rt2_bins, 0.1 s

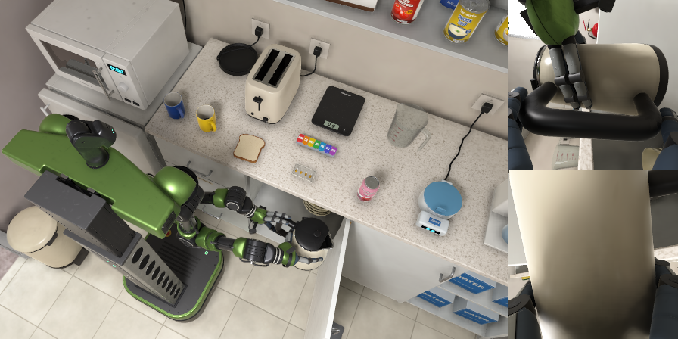R 230 -647 980, 81 -43 -41, 49 87 7, 126, tips 0 -79 143, 12 77 144, -12 78 143. L 248 -545 968, 4 -100 -8, -1 8 -100, 126, tips 0 96 131, 12 -92 135, -12 -93 134. Camera -250 -678 2430, 41 22 -88, 45 -89 -1

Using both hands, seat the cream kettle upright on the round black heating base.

0 128 128 135 128 128 128 3 128 128 128 128 128 128 128 128 128 128 128 135 128 128 128 0 128 128 128 128 128 128 128 128 128
